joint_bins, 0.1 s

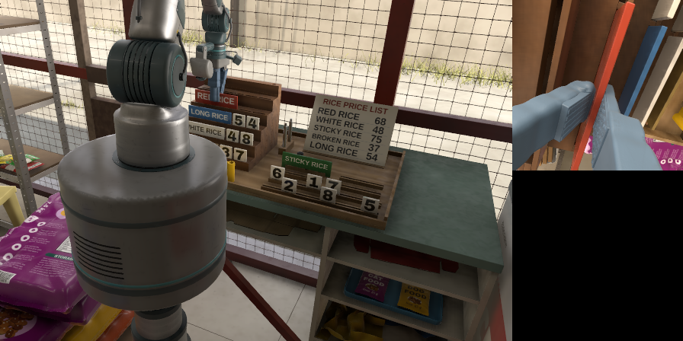R joints -15 36 103 0 40 -76, 558 143 180, -1 0 -100, -100 -1 1, 5. Torso joints 261. Base. Camera -620 -513 594, 82 35 -45, 41 -91 5

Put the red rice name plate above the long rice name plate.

128 129 128 128 127 128 0 128 128 128 128
